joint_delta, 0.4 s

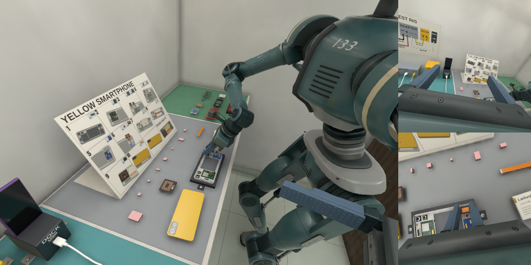R joints 55 27 -99 117 -158 94 111, 378 -86 38, 50 -14 -86, -26 -96 0, 22. L joints -18 30 66 124 -70 75 -38, 334 427 368, 86 -50 -7, -50 -86 5, 110. Torso joints 408. Base. Camera 412 519 546, 1 -82 -58, -100 -5 6

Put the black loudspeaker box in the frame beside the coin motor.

R500503499493503488491498 B500500500
